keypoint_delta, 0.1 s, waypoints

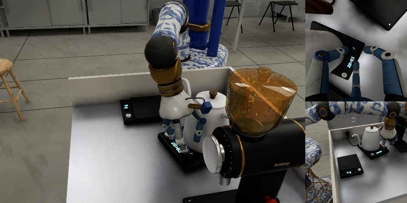R 101 459 536, 30 94 -14, -91 24 -34, 42, tips 0 -29 147, 25 14 147, -25 14 147. Camera 546, 1 53 85, 100 -3 0

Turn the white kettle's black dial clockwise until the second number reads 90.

R506524498496501504504500507t500500500i500500500m500500500
